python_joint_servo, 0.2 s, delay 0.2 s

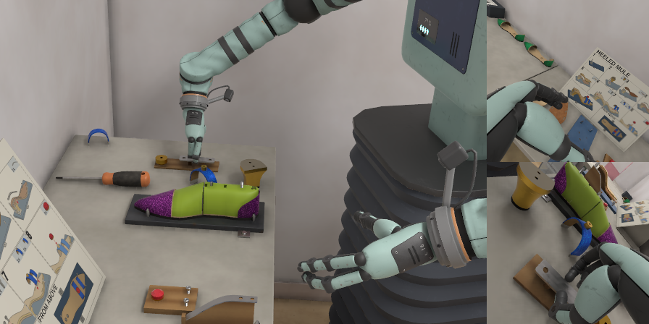R joints 24 59 -50 58 140 -65 -86, 378 -422 17, 0 0 -100, 28 96 0, 8, tips 15 24 91, 15 52 92, 5 37 57. L joints -22 40 26 130 90 -65 87, 352 342 313, 40 -84 -36, -80 -51 30, 81, tips 13 10 103, 18 -89 104, 3 -89 105. Torso joints 387. Base. Camera 624 959 769, -22 -85 -47, -97 23 5
right.servo_j([0.417, 1.036, -0.881, 1.011, 2.450, -1.133, -1.496])
right.gripper.move(0.008)
right.move_thumb(0.015, 0.024, 0.091)
right.move_index(0.015, 0.052, 0.092)
right.move_middle(0.005, 0.037, 0.057)
left.servo_j([-0.376, 0.699, 0.452, 2.271, 1.577, -1.137, 1.519])
left.gripper.move(0.081)
left.move_thumb(0.013, 0.010, 0.103)
left.move_index(0.018, -0.089, 0.104)
left.move_middle(0.003, -0.089, 0.105)
torso.move(0.387)
base.move(0.000, 0.000, 0.000)

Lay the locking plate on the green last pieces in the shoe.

right.servo_j([0.404, 1.154, -0.874, 1.216, 2.423, -1.091, -1.378])
right.gripper.move(0.000)
right.move_thumb(0.015, 0.028, 0.089)
right.move_index(0.016, 0.047, 0.090)
right.move_middle(0.005, 0.037, 0.054)
left.servo_j([-0.376, 0.699, 0.452, 2.270, 1.577, -1.137, 1.518])
